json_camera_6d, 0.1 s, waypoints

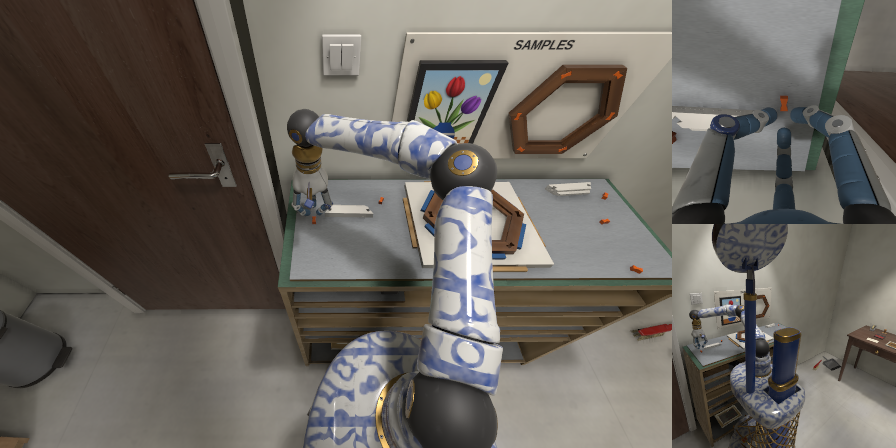R -63 -43 798, 1 63 78, -89 -36 30, 19, tips 0 -18 146, 15 9 146, -16 9 146. Base. Head 0 52. Camera 662, 0 -62 -78
{"arm": {"position": [-0.063, -0.043, 0.798], "rotation": [-0.465, 0.692, -0.552, -0.885, -0.360, 0.295], "gripper": 0.019, "thumb": [0.000, -0.018, 0.146], "index": [0.015, 0.009, 0.146], "middle": [-0.016, 0.009, 0.146]}, "base": [0.000, 0.000, 0.000], "head": [-0.001, 0.900]}

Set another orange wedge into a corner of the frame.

{"arm": {"position": [-0.061, -0.035, 0.809], "rotation": [-0.469, 0.692, -0.550, -0.883, -0.368, 0.291], "gripper": 0.019, "thumb": [0.000, -0.018, 0.146], "index": [0.015, 0.009, 0.146], "middle": [-0.016, 0.009, 0.146]}, "base": [0.000, 0.000, 0.000], "head": [-0.003, 0.900]}
